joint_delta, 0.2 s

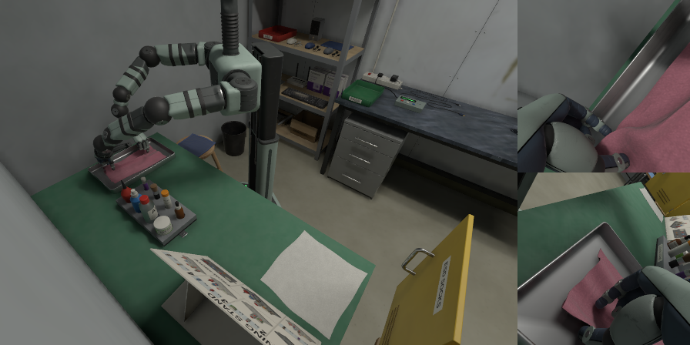R joints 92 17 56 70 37 -44 -143, 484 -61 21, 0 0 -100, -49 87 0, 14, tips 12 21 104, 13 59 106, 5 36 61, -9 34 55. L joints 91 4 38 49 6 -26 -71, 632 20 22, -1 1 -100, -51 86 1, 14, tips 12 -21 105, 12 -58 105, 5 -36 59, -8 -34 55. Torso joints 746. Base. Camera 347 1029 801, -29 -67 -68, -93 36 4

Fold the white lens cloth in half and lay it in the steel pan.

R501500500500500499501501t500499500i500501499m500500501r500500501 L502501500503500501500501t500501500i500500500m500500501r500500500 B500500500
